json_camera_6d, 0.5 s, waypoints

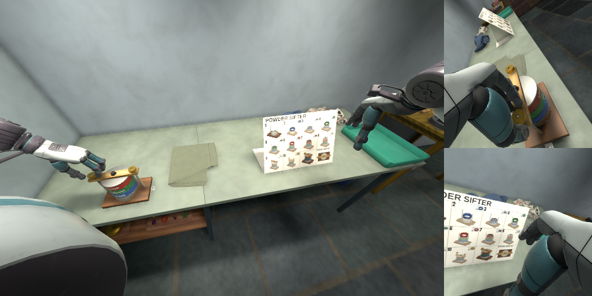R 475 -55 528, 0 71 70, 42 -64 65, 119, tips 21 -14 152, 30 130 154, 6 130 155. L -533 105 595, 1 71 71, -96 21 -20, 37, tips 21 -29 153, 29 -87 154, 6 -87 155. Base. Head 25 45. Camera 672, 0 -71 -70
{"right": {"position": [0.475, -0.055, 0.528], "rotation": [-0.910, -0.291, 0.296, 0.416, -0.639, 0.648], "gripper": 0.119, "thumb": [0.021, -0.014, 0.152], "index": [0.030, 0.130, 0.154], "middle": [0.006, 0.130, 0.155]}, "left": {"position": [-0.533, 0.105, 0.595], "rotation": [0.293, 0.674, -0.678, -0.956, 0.210, -0.204], "gripper": 0.037, "thumb": [0.021, -0.029, 0.153], "index": [0.029, -0.087, 0.154], "middle": [0.006, -0.087, 0.155]}, "base": [0.000, 0.000, 0.000], "head": [0.429, 0.778]}

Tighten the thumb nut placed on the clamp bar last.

{"right": {"position": [0.475, -0.055, 0.528], "rotation": [-0.910, -0.292, 0.296, 0.416, -0.639, 0.648], "gripper": 0.119, "thumb": [0.021, -0.014, 0.152], "index": [0.030, 0.130, 0.154], "middle": [0.006, 0.130, 0.155]}, "left": {"position": [-0.532, 0.105, 0.597], "rotation": [0.272, 0.679, -0.682, -0.962, 0.196, -0.189], "gripper": 0.023, "thumb": [0.021, -0.035, 0.153], "index": [0.029, -0.080, 0.154], "middle": [0.006, -0.078, 0.155]}, "base": [0.000, 0.000, 0.000], "head": [0.429, 0.778]}
